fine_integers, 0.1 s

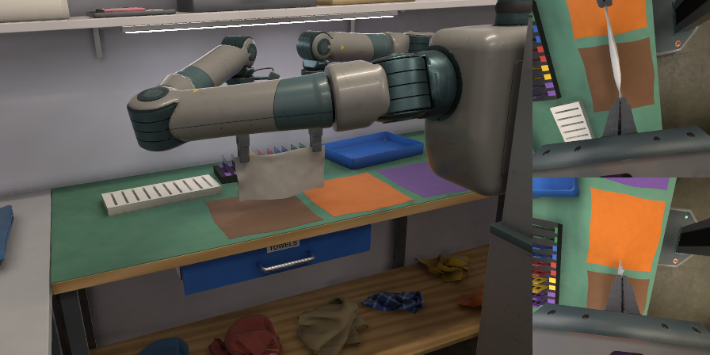R 467 191 155, 0 0 -100, -100 4 0, 2. L 475 392 156, 0 1 -100, -100 4 0, 2. Base. Camera -659 790 534, 87 -35 -34, -39 -92 -4
46712,19121,15528,21736,-22617,7,207,47477,39164,15556,-21713,22642,46,205,0,0,0

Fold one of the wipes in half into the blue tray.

46685,19416,15484,21718,-22607,62,84,47456,39461,15450,-21726,22656,1,126,-10,91,2
